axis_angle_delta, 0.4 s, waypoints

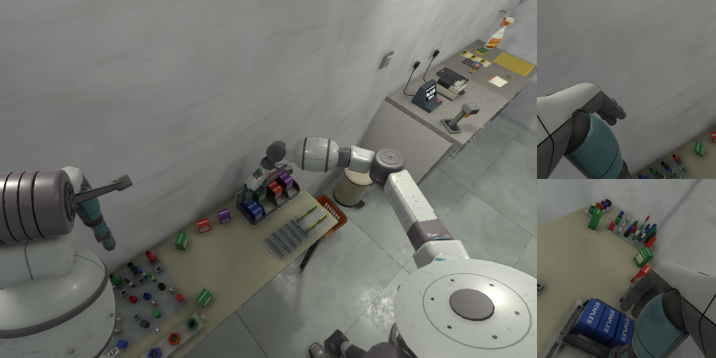R 800 -109 122, 2 1 -100, 4 100 2, 57, tips 22 19 154, 34 96 155, 9 97 154. L 679 421 688, 0 0 -100, -100 0 0, 119, tips 21 14 152, 30 -130 154, 6 -130 154. Base. Camera 280 344 1197, 41 -42 -81, -63 -77 8

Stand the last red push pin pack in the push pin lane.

right position: 1.6 10.6 -0.2; rotation: 0.03 0.06 -1.00 5.6; thumb: 0.0 -0.1 0.0; middle: 0.0 0.0 0.0
left position: 0.2 0.2 -0.2; rotation: 0.49 0.87 0.12 0.2
base: 0.1 0.0 0.0
